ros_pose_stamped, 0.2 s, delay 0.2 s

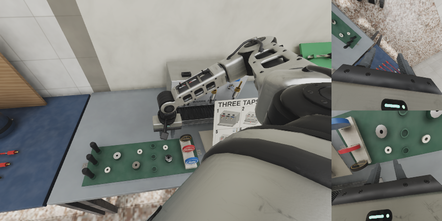R 335 -270 835, 0 -1 -100, 57 82 -1, 36. L 320 330 1159, 1 0 -100, 0 100 0, 61. Base. Head -42 47. Camera 100 -53 1346, 51 -45 -73, -66 -75 0
right_pose: {position: {x: 0.3352, y: -0.2695, z: 0.8349}, orientation: {x: -0.299, y: -0.954, z: 0.003, w: 0.000}}
right_gripper: {position: 0.0360}
left_pose: {position: {x: 0.3203, y: 0.3296, z: 1.1588}, orientation: {x: 0.002, y: 1.000, z: 0.000, w: 0.003}}
left_gripper: {position: 0.0609}
base: {forward: 0.0000, left: 0.0000, turn_left: 0.000}
head: {pan: -0.726, tilt: 0.821}

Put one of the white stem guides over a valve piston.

right_pose: {position: {x: 0.3323, y: -0.2555, z: 0.8202}, orientation: {x: -0.299, y: -0.954, z: 0.001, w: -0.001}}
left_pose: {position: {x: 0.3201, y: 0.3295, z: 1.1588}, orientation: {x: 0.002, y: 1.000, z: 0.000, w: 0.003}}
head: {pan: -0.723, tilt: 0.821}
